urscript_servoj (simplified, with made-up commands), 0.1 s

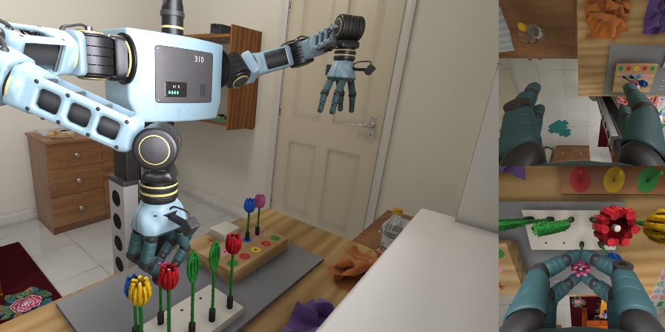R joints 89 65 -114 110 -99 67 -44, 424 -291 140, 0 0 -100, 1 -100 0, 0, tips 19 -7 128, 19 4 128, -19 5 128, -19 -6 128. L joints 135 67 -118 108 -70 98 -52, 428 314 405, 0 0 -100, 0 -100 0, 112, tips 19 66 131, 19 -66 131, -19 -66 131, -19 66 131. Torso joints 787. Base. Camera 825 -554 465, -61 74 -27, 76 65 7
right: servoj([1.5599, 1.1352, -1.9854, 1.9124, -1.7282, 1.1734, -0.7750])
right: rq_move(255)
right: set_thumb([0.019, -0.007, 0.128])
right: set_index([0.019, 0.004, 0.128])
right: set_middle([-0.019, 0.005, 0.128])
right: set_ring([-0.019, -0.006, 0.128])
left: servoj([2.3478, 1.1675, -2.0669, 1.8849, -1.2298, 1.7029, -0.9045])
left: rq_move(0)
left: set_thumb([0.019, 0.066, 0.131])
left: set_index([0.019, -0.066, 0.131])
left: set_middle([-0.019, -0.066, 0.131])
left: set_ring([-0.019, 0.066, 0.131])
set_torso([0.787])
set_base([0.000, 0.000, 0.0000])

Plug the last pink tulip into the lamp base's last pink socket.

right: set_thumb([0.019, -0.009, 0.131])
right: set_index([0.019, 0.006, 0.131])
right: set_middle([-0.019, 0.007, 0.131])
right: set_ring([-0.019, -0.007, 0.131])
